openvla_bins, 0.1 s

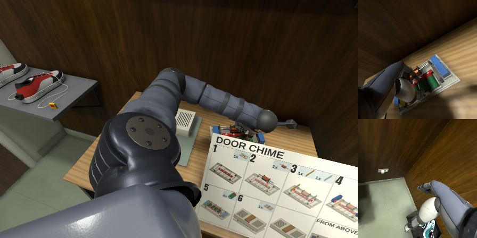R 624 207 88, 0 71 71, 93 -25 25, 96, tips 15 -12 123, 21 106 124, 4 106 125, -13 107 122, -28 104 102. L 285 73 741, 0 71 71, -6 71 -71, 15, tips 15 -26 124, 15 -68 126, 6 -44 74, -10 -40 66, -21 -40 59. Head 69 45. Camera 1410, 0 -71 -71

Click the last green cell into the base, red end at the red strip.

128 128 128 128 128 128 255 128 128 128 128 128 128 128 128 128 128 128 128 128 128 128 128 131 130 128 129 128 41 128 128 128 128 128 128 128 128 128 128 128 128 128 128 128 128 128
